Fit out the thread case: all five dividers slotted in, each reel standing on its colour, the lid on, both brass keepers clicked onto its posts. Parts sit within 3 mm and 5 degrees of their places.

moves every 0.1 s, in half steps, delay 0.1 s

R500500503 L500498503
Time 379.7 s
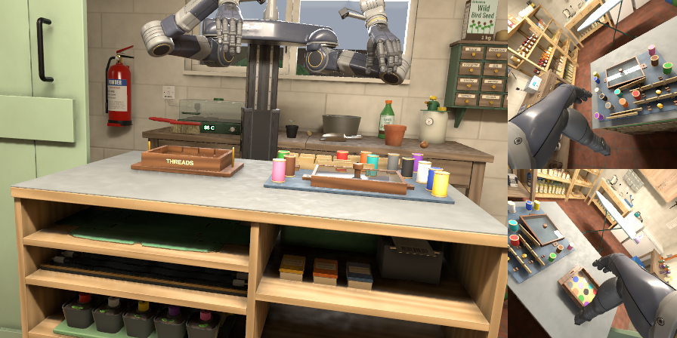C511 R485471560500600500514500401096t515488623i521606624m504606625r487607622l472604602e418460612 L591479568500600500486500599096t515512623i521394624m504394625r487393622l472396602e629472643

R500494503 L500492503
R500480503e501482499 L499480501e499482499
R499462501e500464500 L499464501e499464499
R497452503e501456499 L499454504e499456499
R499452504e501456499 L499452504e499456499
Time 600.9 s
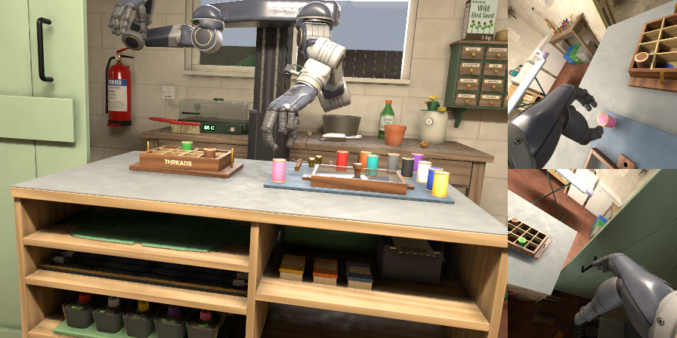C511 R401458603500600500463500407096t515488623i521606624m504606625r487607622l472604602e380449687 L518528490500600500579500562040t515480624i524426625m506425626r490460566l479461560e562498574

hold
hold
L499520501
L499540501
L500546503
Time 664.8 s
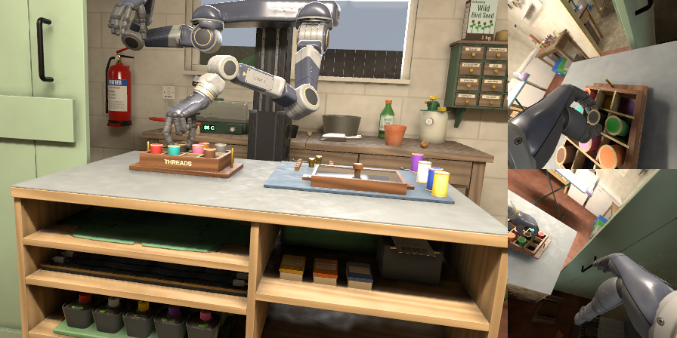C511 R400458604500600500463500407096t515488623i521606624m504606625r487607622l472604602e380449687 L453536527500600500583500555026t515476625i524435626m506434625r490457556l478458551e539505582

Lt500502500i499498500m500498500
Lt500503500i499497500m500497500
Lt500504500i500496500m500496500
Li500493500m500494500r500502503l501502504
Lr500504505l500501503
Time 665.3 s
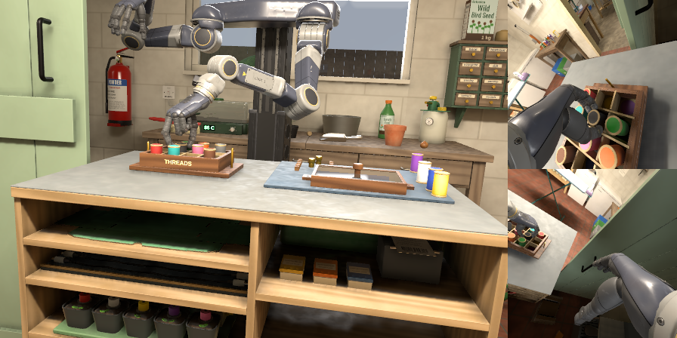C511 R400458604500600500463500407096t515488623i521606624m504606625r487607622l472604602e380449687 L453536527500600500583500555037t514480625i524428626m506428625r490458558l478460553e539505582

Lr500501505l501502505
Lr500500503
L503494500t501500500r500500502l500500502
L504468501r500500502l500500502
L511440500r500500502
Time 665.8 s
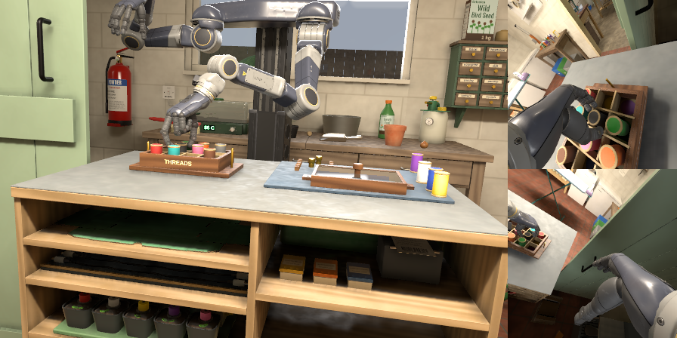C511 R400458604500600500463500407096t515488623i521606624m504606625r487607622l472604602e380449687 L453533527500600500583500555040t515481624i523426626m506426625r490459562l478460557e538505581

L541438495500496500500r500500502
L575452492500492500500r500500502l500500502
L598476489500490500500r500500502
L607494488501488499500e555522518
L609502487501488499500r500501501l501500501
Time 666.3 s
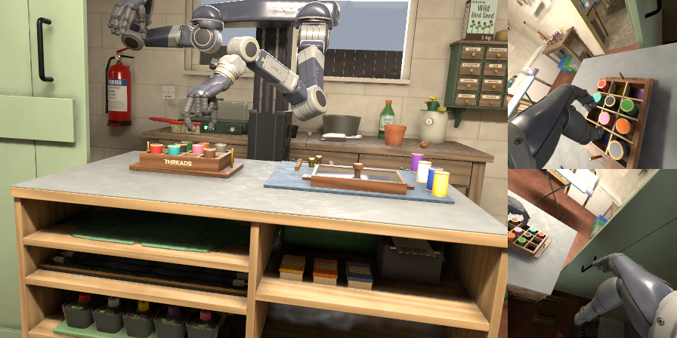C511 R400458604500600500463500407096t515488623i521606624m504606625r487607622l472604602e380449687 L473523525500600499579500561040t515481624i523426626m506426625r490459565l478461559e548508582

L607502485500488500500
L607504488500488500500
L607504488501490499500
L607502488501490499500
L609502487500488500500
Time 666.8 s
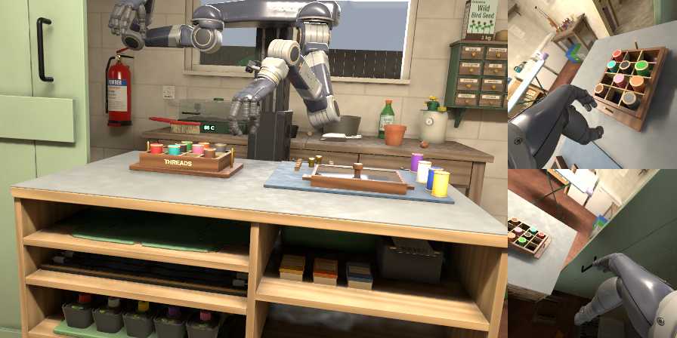C511 R400458604500600500463500407096t515488623i521606624m504606625r487607622l472604602e380449687 L502524521500600500572500569040t515481624i523426626m506426625r490460566l479461560e560514591

L609502487500488500500
L607502488501488499500
L606502487501488499500e531502517
L606504487500488500500e531500514
L607504488500488500500
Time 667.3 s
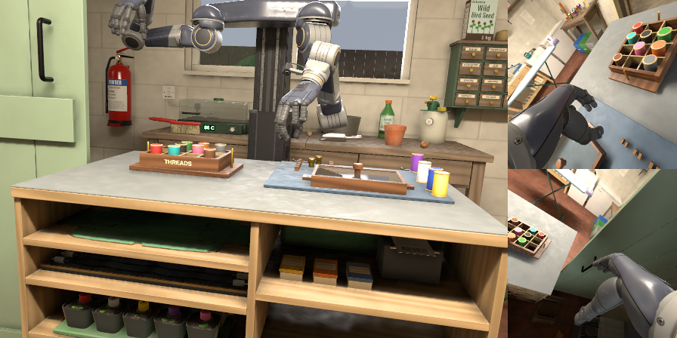C511 R400458604500600500463500407096t515488623i521606624m504606625r487607622l472604602e380449687 L531525517500600500564500577040t515481624i523426626m506426625r490460566l479461560e568516597

L607502488500488500500
L606502487500488500500
L606502487501488499500
L607502488501490499500
L607502488499490499500
